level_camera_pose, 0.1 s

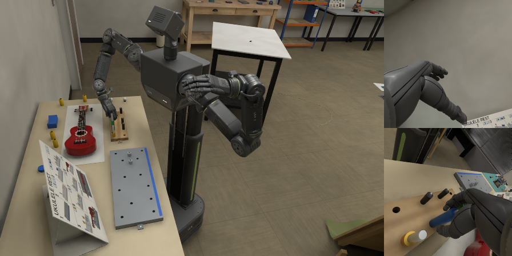R -401 950 1372, 0 100 0, 72 0 -69, 31, tips 13 18 104, 20 61 105, 6 61 105, -9 34 55, -18 33 50. L 37 411 778, -85 53 3, 49 75 45, 81, tips 13 10 103, 18 -89 104, 3 -90 105, -11 -90 102, -24 -88 86. Base. Camera 1844, 5 58 81, 100 -9 0
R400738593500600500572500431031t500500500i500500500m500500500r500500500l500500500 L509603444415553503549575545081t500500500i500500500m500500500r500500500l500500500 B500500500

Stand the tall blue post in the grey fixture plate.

R400738593500600500572500431022t500504500i500497500m500495500l501500499
